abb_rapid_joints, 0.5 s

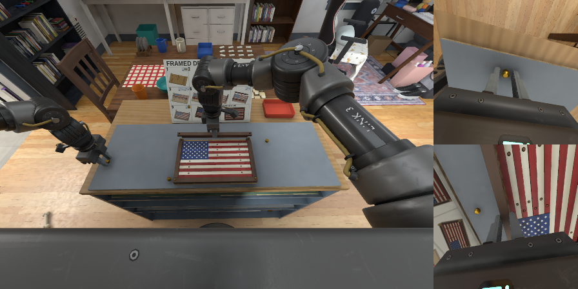R joints 92 -9 -112 66 -73 10 75, 553 10 89, 0 -4 -100, -100 -1 0, 17. L joints 93 62 -124 98 -59 -3 35, 446 488 26, 0 0 -100, 100 2 0, 26. Torso joints 794. Base. Head 0 56. Camera 121 0 637, 56 0 -83, 0 -100 0
T_ROB_R: MoveAbsJ [92.5,-8.6,-111.9,65.7,-72.9,10.3,74.6], vmax, fine, tool0;
T_ROB_R: g_MoveTo 17.0;
T_ROB_L: MoveAbsJ [93.2,62.4,-123.7,98.1,-59.1,-2.5,35.5], vmax, fine, tool0;
T_ROB_L: g_MoveTo 26.0;
Set_torso [793.6];
Set_base [0.0,0.0,0.0];
Set_head [0.0,56.1];

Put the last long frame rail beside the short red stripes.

T_ROB_R: MoveAbsJ [90.7,-8.5,-112.7,67.9,-71.3,5.4,76.5], vmax, fine, tool0;
T_ROB_R: g_MoveTo 0.0;
